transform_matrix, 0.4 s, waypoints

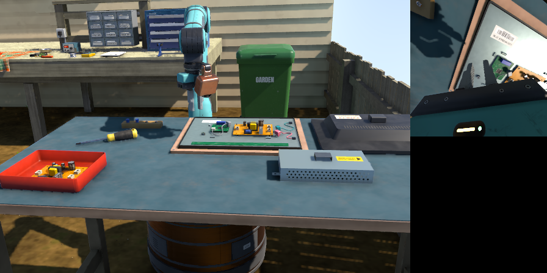R 414 39 943, -1 0 -100, -59 80 1, 22. Base. Camera 1706 240 1296, -93 -12 -33, -12 99 -4
matrix: -0.804 -0.594 -0.010 0.414 -0.594 0.804 0.004 0.039 0.005 0.009 -1.000 0.943; gripper: 0.022
base: 0.000 0.000 0.000

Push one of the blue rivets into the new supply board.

matrix: -0.406 -0.914 -0.009 0.383 -0.914 0.406 -0.017 -0.112 0.019 0.001 -1.000 0.936
